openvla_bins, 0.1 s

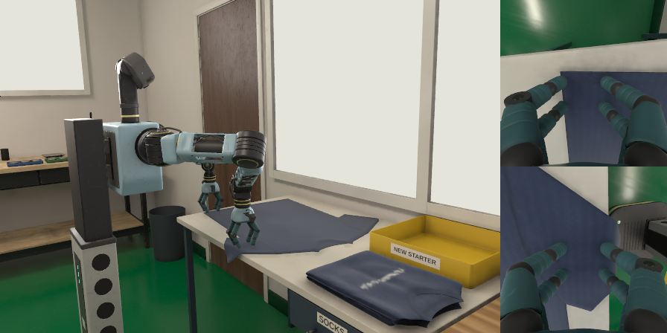R -24 277 1443, 3 99 16, -89 10 -44, 40, tips 19 -28 131, 19 28 131, -19 28 131, -19 -28 131. L -191 205 1912, 3 99 16, 89 -10 45, 40, tips 19 28 131, 19 -28 131, -19 -28 131, -19 28 131. Base. Camera 532, -3 -99 -16

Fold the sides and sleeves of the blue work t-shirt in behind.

129 130 128 128 128 128 90 128 128 128 128 128 128 128 128 128 128 128 128 128 129 128 128 128 128 91 128 128 128 128 128 128 128 128 128 128 128 128 128 128 128
